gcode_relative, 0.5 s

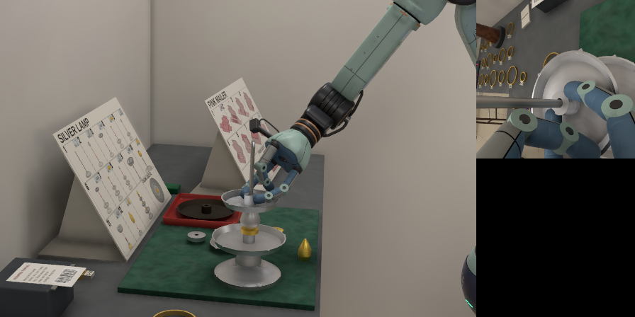R 520 159 189, 56 60 -57, -36 -45 -82, 28, tips 0 28 103, 18 8 150, -17 7 149. Base. Camera 406 1402 601, 11 -96 -27, -99 -12 4

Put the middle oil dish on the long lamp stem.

G91 G1 X-0.1 Y0.1 Z-2.4 A0.0 B0.0 C0.0 S38.4
M100 (index) 16.3 6.1 3.0
M100 (middle) -16.2 5.7 3.3
